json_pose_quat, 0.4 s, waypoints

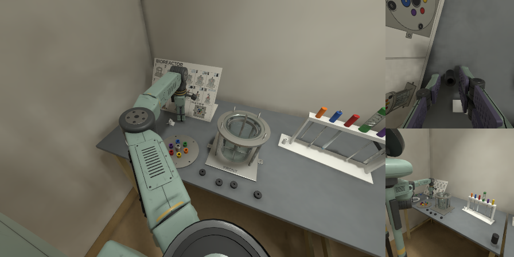R 810 330 820, 0 0 -100, -95 -32 0, 30. Base. Head 22 45. Camera 232 30 1351, 66 26 -70, 37 -93 0
{"arm": {"position": [0.810, 0.330, 0.820], "rotation": [0.001, -0.811, 0.585, 0.000], "gripper": 0.030}, "base": [0.000, 0.000, 0.000], "head": [0.378, 0.778]}

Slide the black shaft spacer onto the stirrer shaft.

{"arm": {"rotation": [0.001, -0.812, 0.584, 0.000], "gripper": 0.000}}
